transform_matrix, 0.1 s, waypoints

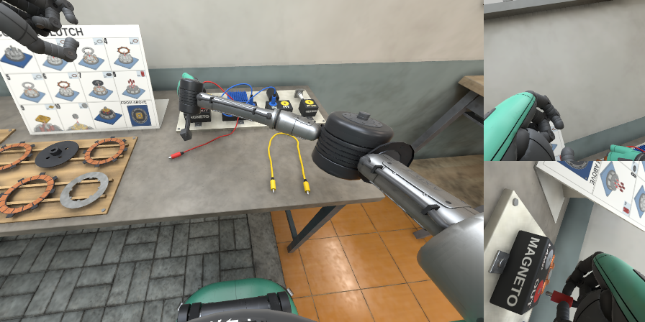R 705 62 88, 72 -48 -50, 56 83 1, 2, tips 18 34 106, 18 57 108, 6 45 62, -10 43 56, -22 42 51. L 526 229 310, 55 -51 -66, -78 -2 -63, 14, tips 17 -26 106, 17 -67 108, 7 -43 74, -10 -40 66, -21 -39 59. Base. Head -6 42. Camera 147 -8 406, 63 -8 -77, -10 -99 2
right matrix: -0.410 0.563 0.718 0.705 0.288 0.826 -0.484 0.062 -0.865 0.009 -0.501 0.088; gripper: 0.002; thumb: 0.018 0.034 0.106; index: 0.018 0.057 0.108; middle: 0.006 0.045 0.062; ring: -0.010 0.043 0.056; little: -0.022 0.042 0.051
left matrix: -0.311 -0.778 0.546 0.526 -0.858 -0.017 -0.513 0.229 0.408 -0.628 -0.662 0.310; gripper: 0.014; thumb: 0.017 -0.026 0.106; index: 0.017 -0.067 0.108; middle: 0.007 -0.043 0.074; ring: -0.010 -0.040 0.066; little: -0.021 -0.039 0.059
base: 0.000 0.000 0.000
head: -0.103 0.733

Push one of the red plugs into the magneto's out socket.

right matrix: -0.418 0.563 0.713 0.704 0.285 0.827 -0.485 0.062 -0.863 0.000 -0.506 0.083; gripper: 0.001; thumb: 0.018 0.040 0.103; index: 0.019 0.051 0.104; middle: 0.006 0.045 0.063; little: -0.021 0.041 0.051
left matrix: -0.314 -0.774 0.550 0.526 -0.861 -0.012 -0.508 0.229 0.400 -0.633 -0.662 0.310; index: 0.017 -0.069 0.108; middle: 0.007 -0.044 0.073; little: -0.021 -0.039 0.060
head: -0.096 0.729
